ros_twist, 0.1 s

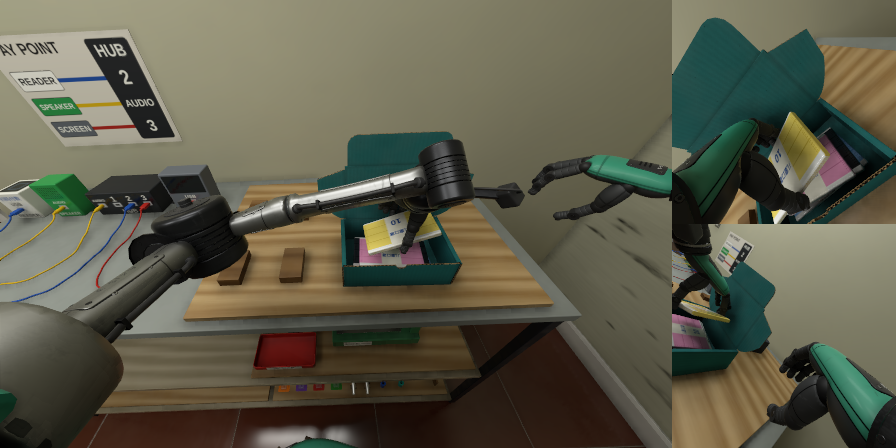R 601 -294 1000, 30 39 -87, 55 67 49, 48, tips 15 15 124, 21 78 126, 4 78 125, -12 79 122, -27 81 109. L 527 -19 947, 4 14 -99, -99 -12 -6, 88, tips 19 4 124, 21 -104 125, 3 -92 126, -13 -101 121, -28 -94 107. Base. Head 13 32. Camera 157 20 1271, 73 20 -66, 23 -97 -4

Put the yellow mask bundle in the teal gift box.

right_twist: {linear: {x: 0.000, y: 0.000, z: 0.000}, angular: {x: 0.00, y: 0.00, z: 0.00}}
right_gripper: {position: 0.048}
right_thumb: {thumb_x: 0.000, thumb_y: 0.000, thumb_z: 0.000}
right_index: {index_x: 0.000, index_y: 0.000, index_z: 0.000}
right_middle: {middle_x: 0.000, middle_y: 0.000, middle_z: 0.000}
right_ring: {ring_x: 0.000, ring_y: 0.000, ring_z: 0.000}
right_little: {little_x: 0.000, little_y: 0.000, little_z: 0.000}
left_twist: {linear: {x: -0.002, y: 0.000, z: -0.135}, angular: {x: 0.00, y: 0.00, z: 0.00}}
left_gripper: {position: 0.073}
left_thumb: {thumb_x: 0.000, thumb_y: 0.000, thumb_z: 0.000}
left_index: {index_x: 0.000, index_y: 0.000, index_z: 0.000}
left_middle: {middle_x: 0.000, middle_y: 0.000, middle_z: 0.000}
left_ring: {ring_x: 0.000, ring_y: 0.000, ring_z: 0.000}
left_little: {little_x: 0.000, little_y: 0.000, little_z: 0.000}
cmd_vel: {linear: {x: 0.000, y: 0.000}, angular: {z: 0.00}}
head: {pan: 0.00, tilt: 0.00}
